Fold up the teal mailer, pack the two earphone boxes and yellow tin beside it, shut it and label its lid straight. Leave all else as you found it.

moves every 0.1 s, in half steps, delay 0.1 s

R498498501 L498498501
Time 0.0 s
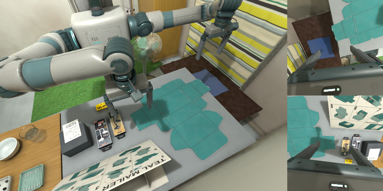C553 R485616316500600500405500469128e400561318 L589621408500600500405500469128e598591483

R498496501 L498494501
R498488501e504492501 L496488501e500488500
R497478503e502482499 L496478501e500478500
R497466503e502468499 L497466503e500466500
R497456503e502458499 L499454503e500456500
R498446501e504450501 L499444503e500446500
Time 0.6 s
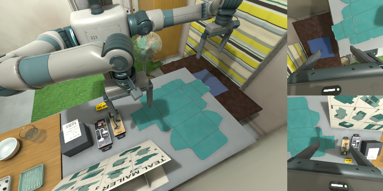C553 R485612316500600500405500469128e400559318 L589618408499600500405500469128e598588483

R498434501e505444502 L498434501e501436497
R498432501e505444502 L496432501e501434497
R496436501e504446501 L496436501e501438497
R496440501e504446501 L496440501e499440498
R496442501e504446501 L498442501e499442498
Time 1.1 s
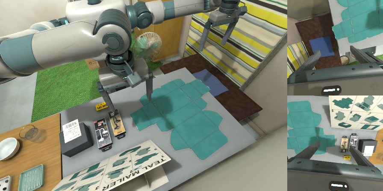C553 R485598316500600500405500469128e401544318 L589604408500600500405500469128e598573483

R496446501e504448501 L498446501e500444500
R497446503e504450501 L497446503e500444500
R497446503e504448501 L497444503e500444500
R498446501e504450501 L496444501e500446500
R498448501e504452501 L496446501e501448497
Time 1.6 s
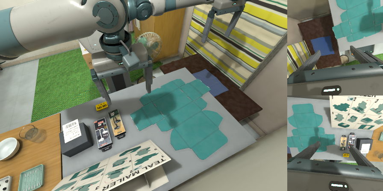C553 R485587316499600500405500469128e401533318 L589592408499600500405500469128e598562483

R498454501e504456499 L498452501e499452498
R497448503e504452499 L498448501e499446498
R497444503e504448499 L498444501e500444500
R496442501e504446501 L496442501e500440500
R496444501e504448501 L497444503e500444500
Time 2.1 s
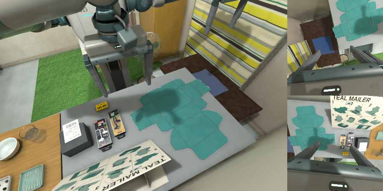C553 R485577316500600500405500469128e401524318 L589583408499600500405500469128e598553483

R496444501e504448501 L497444503e500444500
R498444501e504448501 L496444501e499444498
R498448501e504450501 L496446501e499444498
R496448501e504452501 L496446501e500446500
R497450503e504454501 L496448501e500448500
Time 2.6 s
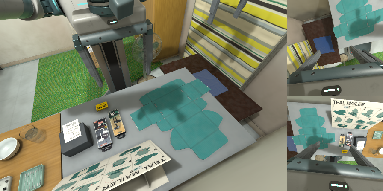C553 R485565316500600500405500469128e401510318 L589570408500600500405500469128e598539483

R497450503e504454501 L497450503e500450500
R497454503e504456499 L497454503e500452500
R496460501e503458497 L499460503e500456500
R496472501e501470497 L498470501e500466500
R498484501
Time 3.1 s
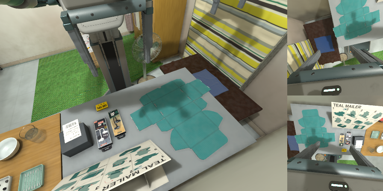C553 R485555316500600500405500469128e400500318 L589560408499600500405500469128e598530483

hold
R498496501
hold
hold
hold
hold
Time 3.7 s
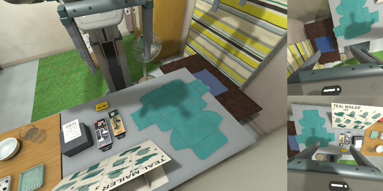C553 R485554316500600500405500469128e400500318 L589559408500600500405500469128e598529483

L496498501
L498502501498502501500
L500508500499502503500
L501512497499504504500
L501516496498506505500
L502520493498508507500
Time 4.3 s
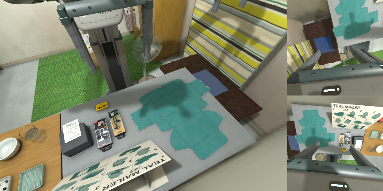C553 R485554316500600500405500469128e400500318 L590562407497600500404497471128e598531484

L502524493496508508500
Re504502501 L503528490496508508500e499528498
L502534487494510508500e500536494
L500538483495512510500e500538489
L499544479495514510500e500534487
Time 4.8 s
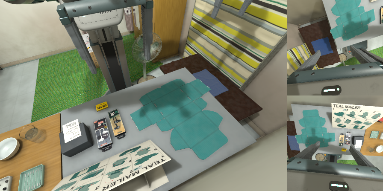C553 R485554316500600500405500469128e400500318 L591569404491600497403490478128e598538483

L498548475493516511500e499538485
L494550472493520511500e499542485
L492552467491520512500e499544479
L488554462491522512500e499542475
L484558455491524512500e499542468
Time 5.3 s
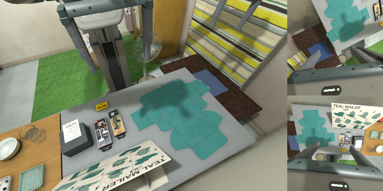C553 R485554316500600500405500469128e400500318 L590580398481598494402481492128e598547480

L480560450491528512500e499544462
L478560444491530510500e499544456
L474558439488530508500e498544448
L470556434488532508500e498542441
L464554430489534506500e497540437
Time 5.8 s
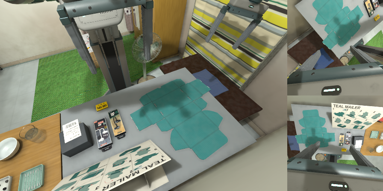C553 R485554316499600500405500469128e400500318 L586593385472596493405473515128e598556470

L461552427489536504500e496534429
L458550424488536502500e495528427
L457546422487538500500e496522423
L457542422489540500500e495516419
L457538422489540498500e494510417
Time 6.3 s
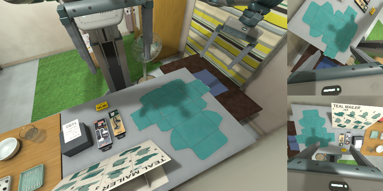C553 R485554316499600500405500469128e400500318 L579604370468595494413473540128e597561458

L457532422490540495500e492504418
L458528424489540493500e492496418
L459524427490540491500e491488416
L464520430490540489500e491484420
L470516434491538486500e489480421
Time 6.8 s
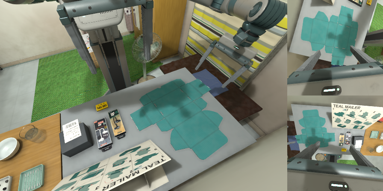C553 R485554316499600500405500469128e400500318 L570612352471596498430481569128e596560437

L473510437491538486500e488476424
L479508442493536486500e487472428
L482504445495534485500e486470431
L486502450495532485500e487464433
L491498452494530483500e487462441
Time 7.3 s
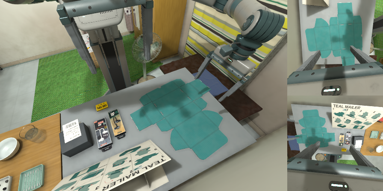C553 R485554316499600500405500469128e400500318 L566614340480598500448489585128e594556425

L495496457494530483500e488464447
L499492462497526484500e486464450
L501492466497524486500e486468456
L504490471497520486500e487466458
L504490475497518486500e488474466
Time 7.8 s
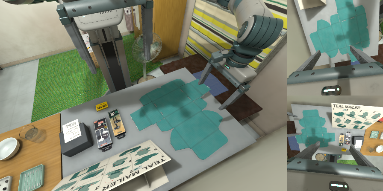C553 R485554316500600500405500469128e400500318 L566613330492600501467497594128e592546413

L505490479498516488500e489476470
L505490483499514490500e491478476
L504492486499510492500
L501492491500506494500
L501494496499504496500
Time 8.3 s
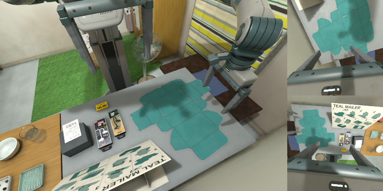C553 R485554316500600500405500469128e401500318 L568612326499600500476500597128e590542409

hold
hold
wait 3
L496496501
L494494502
hold
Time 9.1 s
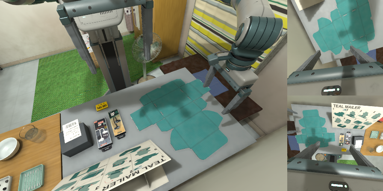C553 R485554316500600500405500469128e401500318 L568612326500600500477500597128e590541409

hold
hold
B499500501
B495499510
B487496526
B478493544
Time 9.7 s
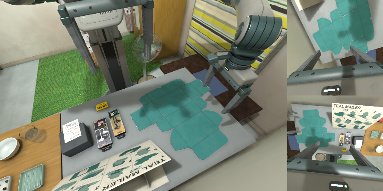C553 R487554317500600501406500467128e404500319 L569612329500600500475500597128e590541416

B471491557
B468491564
B467491565
L497500497 B470491559
B477493547
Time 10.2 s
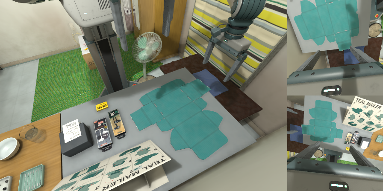C553 R503553343500600500413499450128e420500327 L582611370500600499458501591128e587541455

B486495530
B494498513
hold
hold
hold
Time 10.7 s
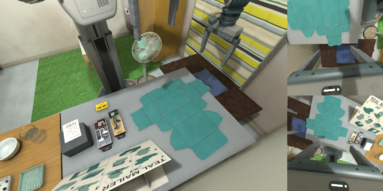C553 R509554354499600500419500442128e428500332 L585612389500600500449500586128e582542475

hold
hold
hold
hold
hold
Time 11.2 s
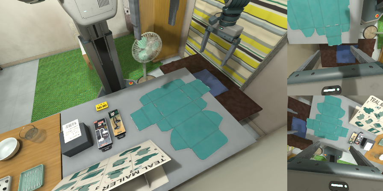C553 R509554355500600500419500442128e428500332 L585611390500600500449500586128e582541475

hold
hold
hold
hold
R498500505504500499500
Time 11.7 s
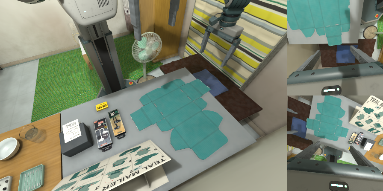C553 R509554355499600500419500442128e428500332 L585611390500600500449500586128e582541475

R500504511508502497500
R503510520513504495500
R506512530519506493500e495520491
R508514540526508491500e494522489
R510512547533510490500e489528487
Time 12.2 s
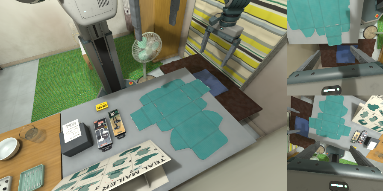C553 R510556358502600508417507444128e427503330 L585612390500600500449500586128e582541475

R513512555538512488500e488536483
R518508562545514488500e485542482
R522502567550518486500e484550480
R523492570557522486500e477554478
R527480569563526486500e475562477
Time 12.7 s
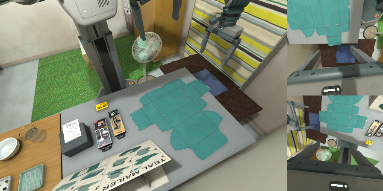C553 R514558371512592538413529459128e423511326 L585612390500600500449500586128e582541475

R530468566568530488500e469564477
R535454556573536489500e471568478
R539442543578540491500e465574479
R543430525583544494500e461578480
R544422504588548496500e455582480
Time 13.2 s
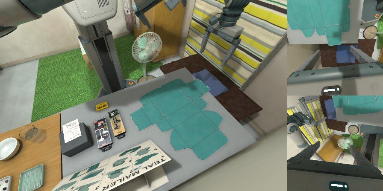C553 R522550383532561572411546501128e416524321 L585611390500600500449500586128e582541475

R546420475592552501500e452582483
R548420443595556504500e444588486
R547426411599560509500e441590489
R543440376602564512500e438592492
R536464345606566517500e435590496
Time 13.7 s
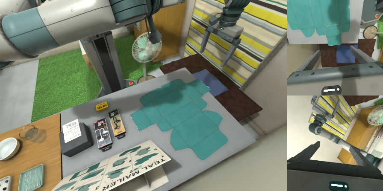C553 R533534374563510577423520561128e404541318 L585611390500600500449500586128e582541475

R528492316608566523500e434588500
R516528295609566527500e432588505
R499568282609566533500e431588510
R478612277611566537500e426586514
R456652280612566541500e423580517
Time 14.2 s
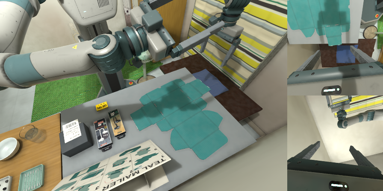C553 R538538334593482532464448577128e388558318 L585611390500600500449500586128e582541475

R432690297611566543500e422574519
R409722322610564548500e421568524
R389744355609562550500
R380744394607556551500e436548523
R385720433600550549500e453532517
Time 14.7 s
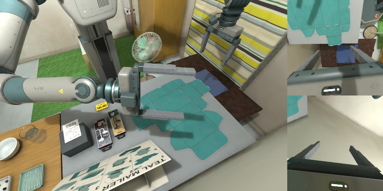C553 R522581294597513481516403516128e371571323 L585611390500600500449500586128e582541475

R407678465590542544500e479514507
R440626492579532538500e508500499
R472578510570524530500e531486491
R496540525566516525500e546474486
R509512537561510523500
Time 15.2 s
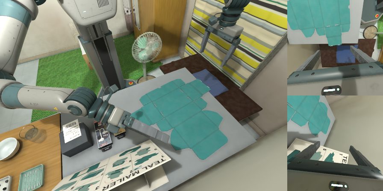C553 R507613288581554478539423450128e371571323 L585611390500600500449500586128e582541475

R514496546559506522500
R515484554555504518500
R514476563553500517500e553468488
R509472567550498516500e548464487
R504468571550496516500e543464489
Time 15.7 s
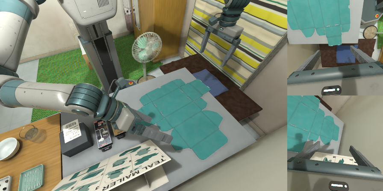C553 R511612298571570503545457422128e381564320 L585612390500600500449500586128e582541475

R494468572548494517500e538472493
R486470573547494517500e530480496
R475474573546492516500e522486496
R465478568544494516500
R454482563542492517500
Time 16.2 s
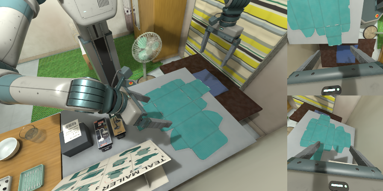C553 R508606313561573531552492415128e385559318 L585612390500600500449500586128e582542475

R449484559540492518500
R449488554536492517500
R451490547533494514500
R455490541528494513500
R459488534523494511500e498500501
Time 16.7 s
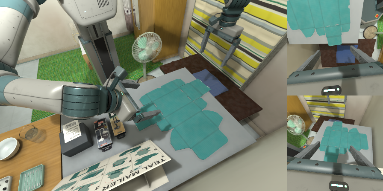C553 R498603325551568553555522419128e383561319 L585611390500600500449500586128e582542475

R468488528518494508500e502498499
R475490519513496506500e502498499
R484494514510498503500e504502501
hold
hold
